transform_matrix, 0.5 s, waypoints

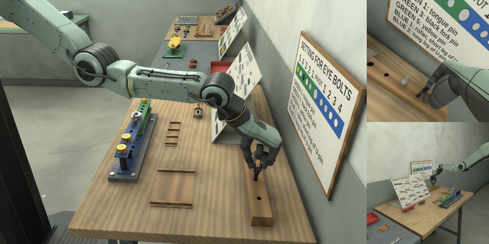R 851 -146 98, 0 0 -100, 100 3 0, 6, tips 19 39 148, 21 74 150, 8 53 77, -13 50 69. Base. Camera 726 -834 626, -11 86 -50, 99 12 -1
matrix: -0.033 0.999 -0.002 0.851 0.999 0.033 -0.004 -0.146 -0.004 -0.002 -1.000 0.098; gripper: 0.006; thumb: 0.019 0.039 0.148; index: 0.021 0.074 0.150; middle: 0.008 0.053 0.077; ring: -0.013 0.050 0.069
base: 0.000 0.000 0.000

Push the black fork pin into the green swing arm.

matrix: -0.036 0.999 -0.003 0.814 0.999 0.036 -0.006 -0.117 -0.006 -0.003 -1.000 0.126; gripper: 0.000; thumb: 0.021 0.053 0.144; index: 0.023 0.060 0.146; middle: 0.008 0.054 0.076; ring: -0.013 0.052 0.067
